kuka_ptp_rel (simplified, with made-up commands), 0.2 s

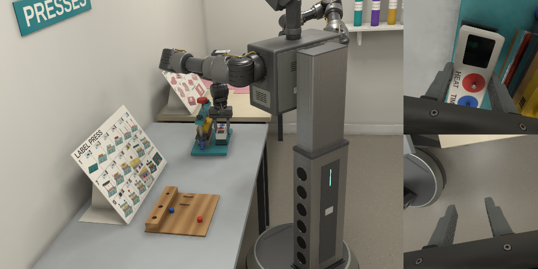R joints 115 45 -118 120 -72 10 111, 461 -315 1001, 0 0 -100, 78 -63 0, 42. L joints 93 23 -120 129 -66 -15 -29, 369 184 857, -1 1 -100, 65 76 0, 49. Torso joints 755. Base. Camera -1297 1191 1759, 80 -43 -43, -51 -86 -9

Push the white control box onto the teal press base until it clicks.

R: PTP_REL {A1 -0.02, A2 0.00, A3 -0.01, A4 -0.08, A5 0.01, A6 0.02, A7 -0.08}
L: PTP_REL {A1 -1.61, A2 0.03, A3 -0.42, A4 -1.30, A5 0.46, A6 -1.41, A7 -1.11}
L: GRIP(39.6)
